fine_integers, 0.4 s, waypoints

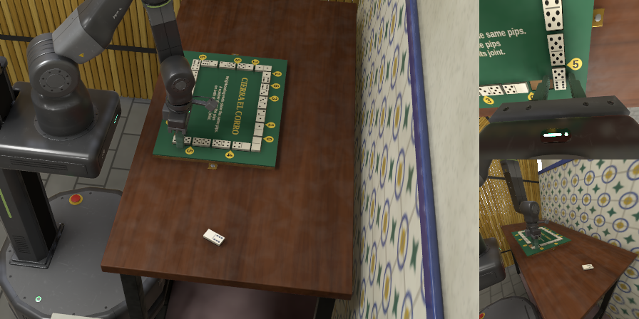R 353 57 29, 0 0 -100, 1 -100 0, 38. Base. Camera 658 -1175 1373, -8 66 -75, 99 13 1
35275,5720,2931,31392,154,-37,3819,0,0,0

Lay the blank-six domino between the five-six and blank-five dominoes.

35639,4913,5726,31382,-117,-71,3818,-2,4,3
